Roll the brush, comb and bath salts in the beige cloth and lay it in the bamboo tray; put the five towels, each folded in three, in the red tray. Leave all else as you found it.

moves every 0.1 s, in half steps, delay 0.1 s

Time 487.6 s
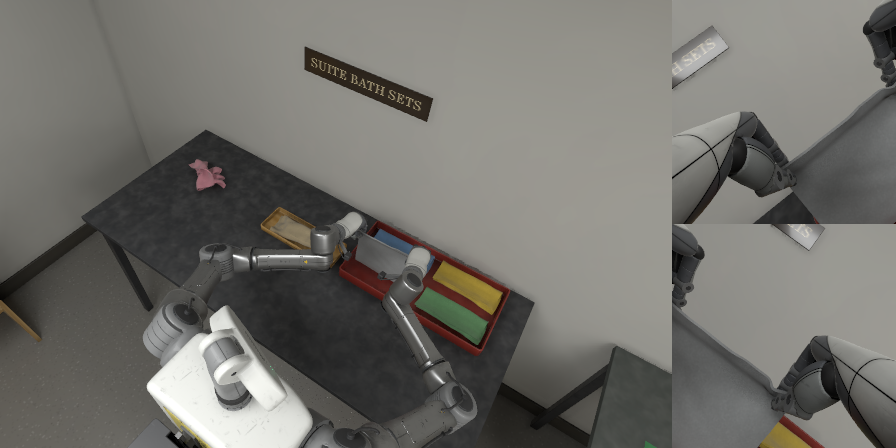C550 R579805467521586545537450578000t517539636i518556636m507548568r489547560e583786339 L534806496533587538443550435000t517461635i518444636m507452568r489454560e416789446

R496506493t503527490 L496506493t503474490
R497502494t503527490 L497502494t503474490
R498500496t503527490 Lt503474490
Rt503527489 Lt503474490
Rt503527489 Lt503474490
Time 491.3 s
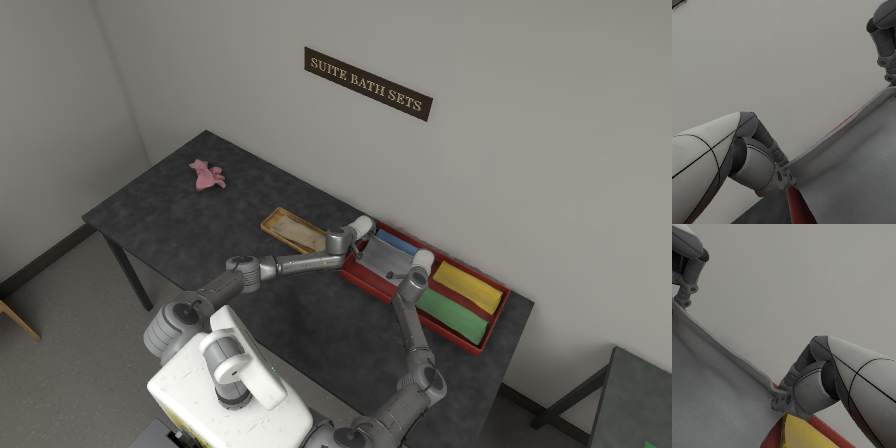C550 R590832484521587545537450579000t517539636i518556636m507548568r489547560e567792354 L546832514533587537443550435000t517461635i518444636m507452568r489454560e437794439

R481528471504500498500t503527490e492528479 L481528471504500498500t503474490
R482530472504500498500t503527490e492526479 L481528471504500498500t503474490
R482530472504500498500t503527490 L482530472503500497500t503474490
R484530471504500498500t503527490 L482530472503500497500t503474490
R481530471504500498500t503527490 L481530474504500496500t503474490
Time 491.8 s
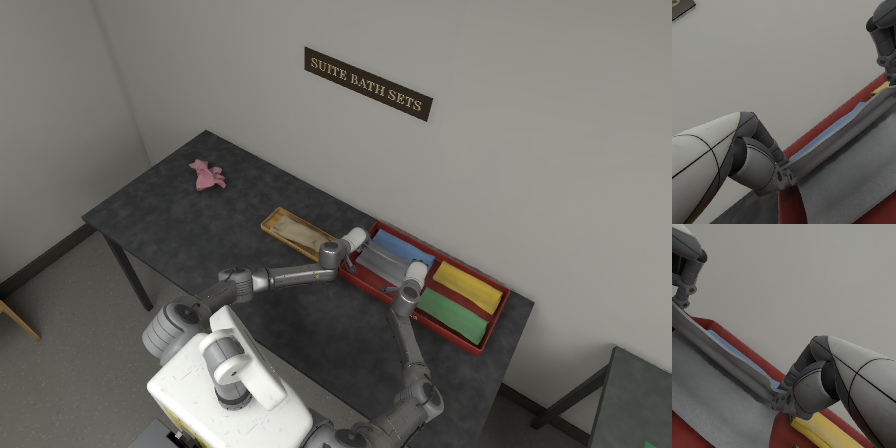C550 R585840476523585548536447576000t517539636i518556636m507548568r489547560e566802345 L541840507535585540444553436000t517461635i518444636m507452568r489454560e430804433

R482530472504500498500t503527490 L482530472t503474490
R485526478t503527490 L484526476503500497500t503474490
R487520482501500499500t503527490 L487520482t503474490
R491514486501500499500t503527490 L491514489501500499500t503474490
R494508492t503527489 L494508492501500499500t503474490
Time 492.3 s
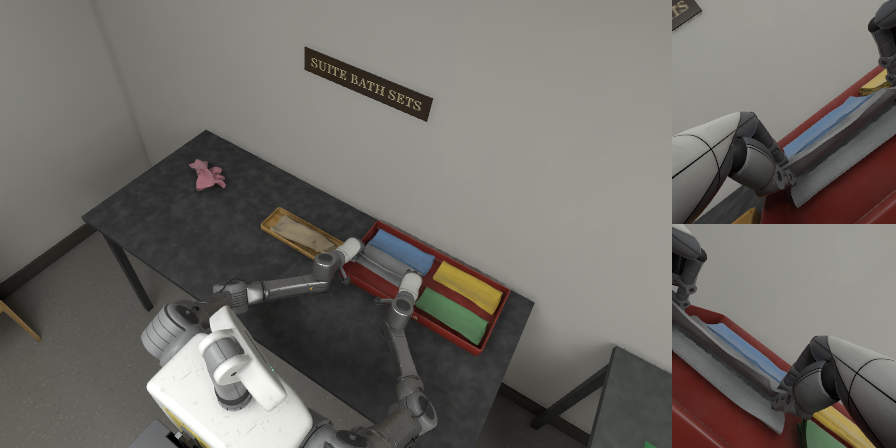C550 R581847471524583550536445575000t517540636i518556636m507548568r489547560e563808340 L538847502536583542445555437000t517461635i518444636m507452568r489454560e427810427

R498502496t503527489 Lt503474490
Rt503527490 Lt503474490
Rt503527490 Lt503474490
Rt503527490 Lt503474490
Rt503527490 Lt503474490
Rt503527490 Lt503474490
Rt503527490 Lt503474490
Rt503527490 Lt503474490
Rt503527490 L499496499t503474490
Rt503527490 Lt503474490
Rt503527489 Lt503474490
Rt503527489 Lt503474490
Rt503523491i504480491m500500501r500499501 Lt503477491i504520491m500500501r500500501
Rt501510496i501495497m500499505r500498504 L499496499t500491496i501506497m500501505r500502505
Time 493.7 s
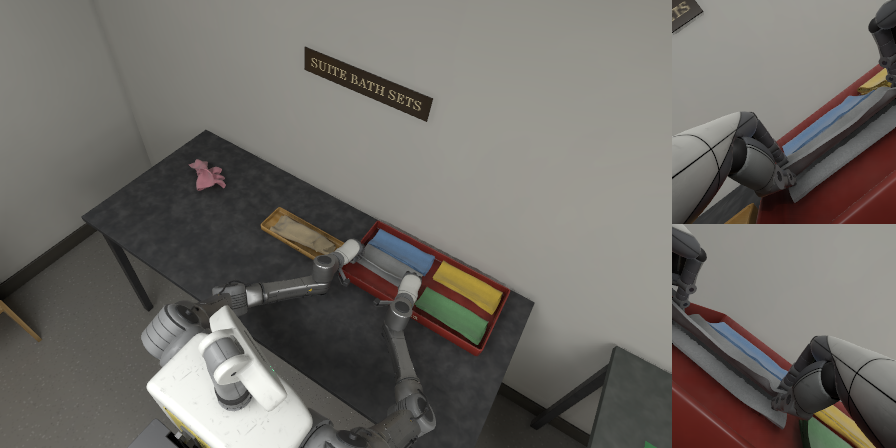C550 R581847471524583550536444575000t517540635i518556636m507548568r489547560e562809339 L537847501537583542445556438000t517460635i518444636m507452568r489454560e426812426

R500494497t499494499i499514501m500499509r500499506 L500494497t499506499i499486501m500502508r500502508
R498494496t498488499i498517500m500501508r500497508 L498492496t498512499i498482500m500500507r500500508
R497492494t497485499i498518499m500498505r500498507 Lt498514500i499482499m500500505r500501506
R496492496t498491500i499509499m500499504 L496492496t498509500i499491499r500501504
R496490496i500502500 L497492494t500503500i500498500m499500502
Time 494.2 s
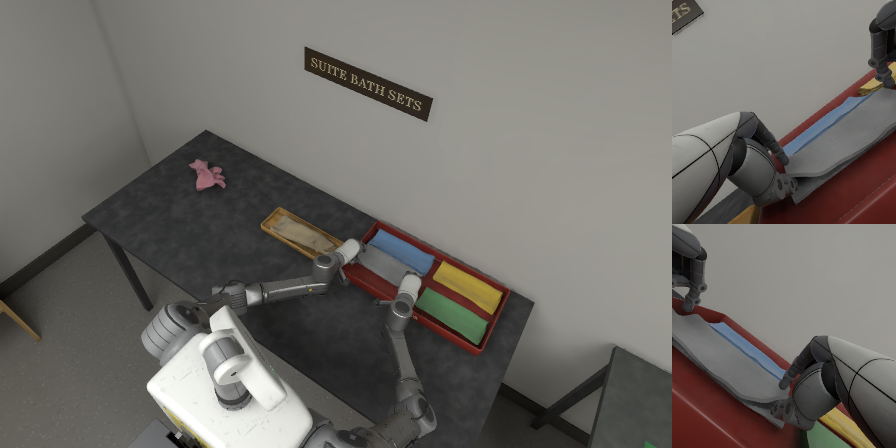C550 R581847470524583550536445575013t515530634i516571636m507548577r489543569e562809339 L537847501537583542445556438013t515470634i516428636m507453576r489455569e426812426

R497492494r500500501 L496492493m499500502
R494492492t500501500 L494492492m500500502
R493490490 L493490490m500500502
R493488487 L491488489i500501500
R491486486 L491488486
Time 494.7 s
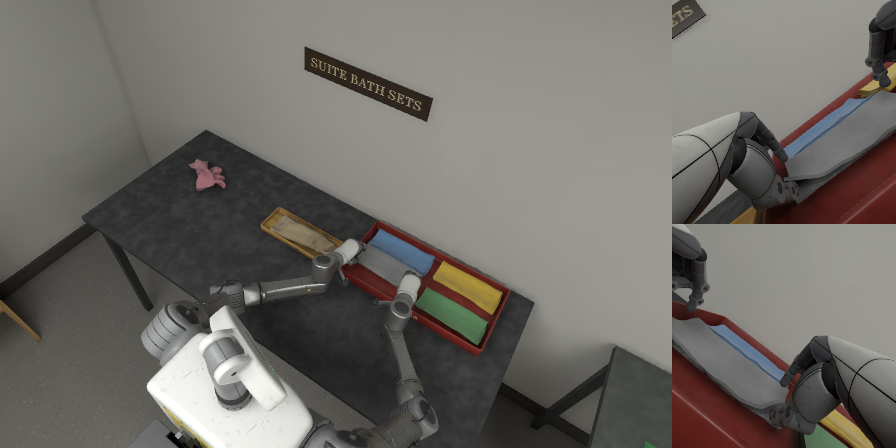C550 R580845469524583550536444575017t515527634i516574636m507546580r489543571e563809337 L536845500537583542445556438018t515473634i517425636m507453579r489456571e424812426

R490484485 L491484483
R488480483 L490480482e485492510
R490476482 L488474483
R490470485e517490491 L490470485
R490466485e520488494 L491466486
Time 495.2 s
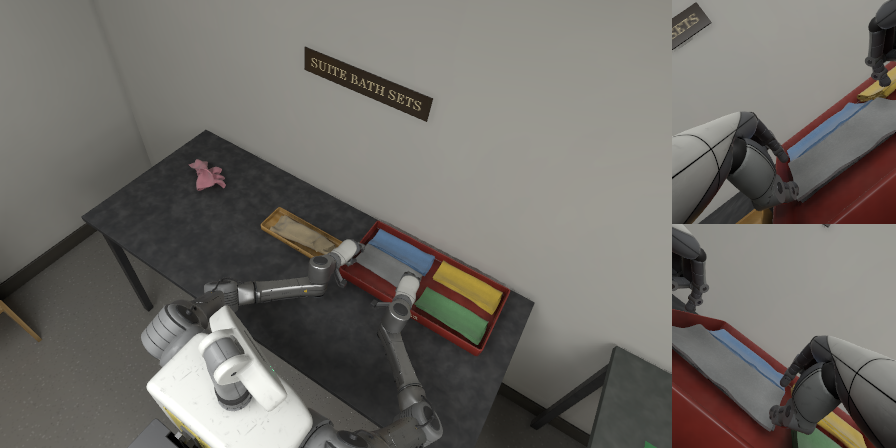C550 R578841465524583550536444575017t515528634i516574636m507546580r489543571e566809333 L534841496537583542445556438017t515473634i517426636m507453580r489456571e419811428

R491460486e518488495 L491462486
R493462487e515488495 L493460487
R493464490e513488498 L493462490
R494474492e510490501 L494474492
R497486494 L497488494
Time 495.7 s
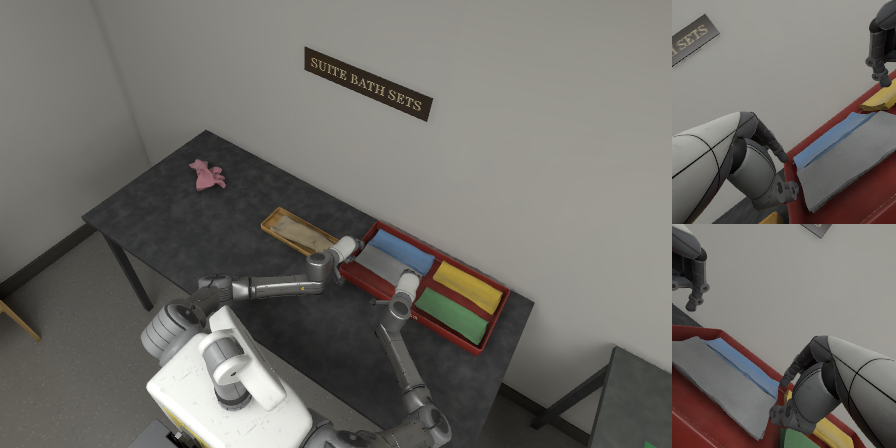C550 R576832462524583550536444575016t515528634i516574636m507546580r489543571e571806331 L532832493537583542445556438017t515473634i517426636m507453580r489456571e415808431

R499494499 L500496497
hold
hold
hold
R497494492 L491494495
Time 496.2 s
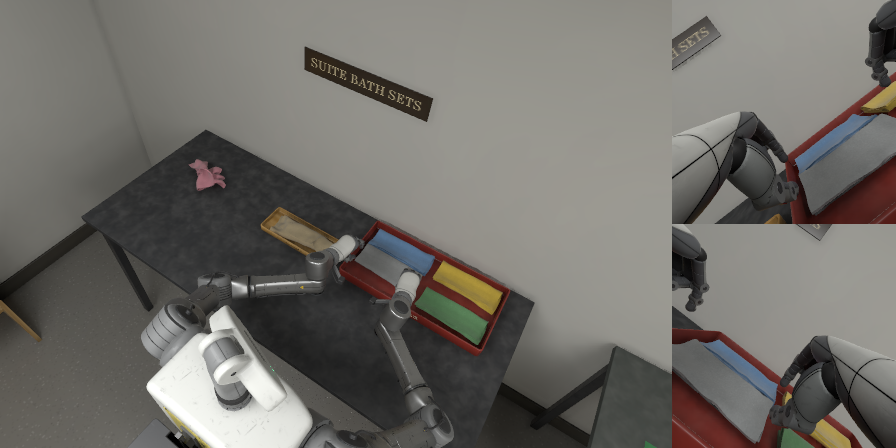C550 R575831462524583550536445575016t515528634i516574636m507546580r489543571e572805331 L532830493537583542445556438017t515473634i517426636m507453580r489456571e414808432

R494490483 L484490490
R492482470 L470486485501500499500
R489476456499500501500 L460482481503500497500
R486470445496500502500 L447482483503500497500
R485466441496500502500e527488463 L443482484503500497500
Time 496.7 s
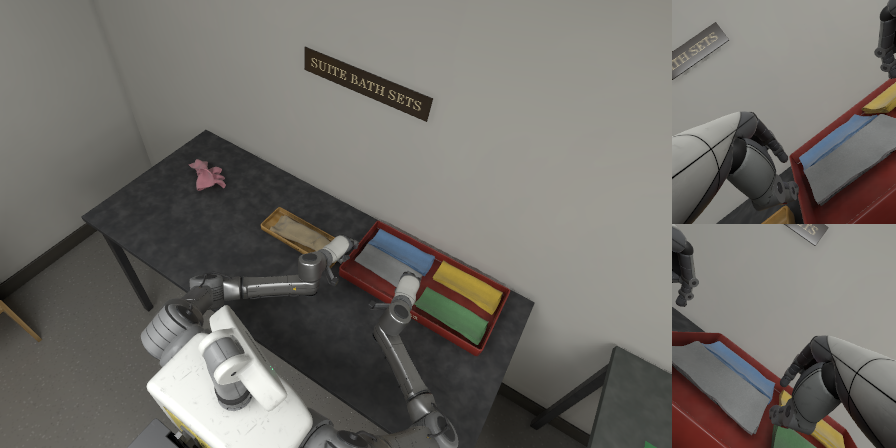C550 R574827455523584550536445575016t515528634i516574636m507546580r489543571e574806326 L525827490538582543446557438017t515473634i517426636m507453580r489456571e408808431

R483466440496500502500e526488461 L440490493504500498500
R483470437e523490461 L443496498
R483470437496500502500 L442500506501500499500
R483470437 L441504510503500497500
R482472435496500502500 L441508513e449494490
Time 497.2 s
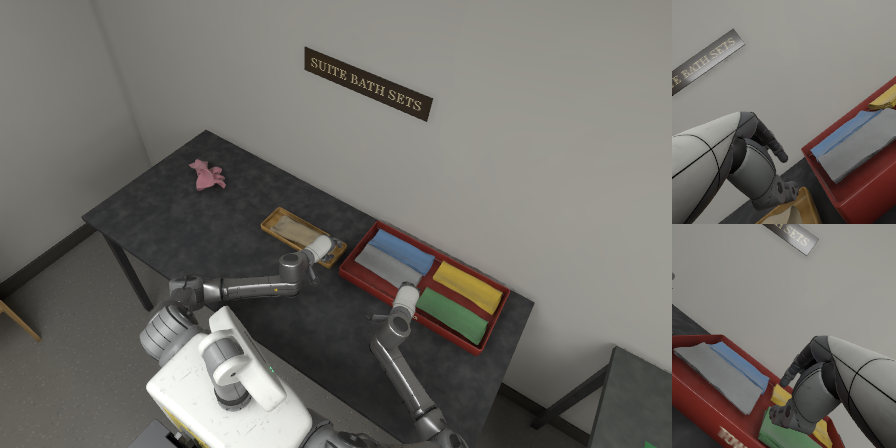C550 R569818439522585547537448577016t515528634i516574636m507547580r489543571e580803315 L509826489539580545447560440017t515473634i517426636m507453580r489456571e393808428

R483472437 L442510517501500499500
R485476444 L448510520501500499500
R488482455499500501500 L458512518501500499500
R491488469e510490484 L471510513501500499500
R495492482497500500500e508490494 L483506509
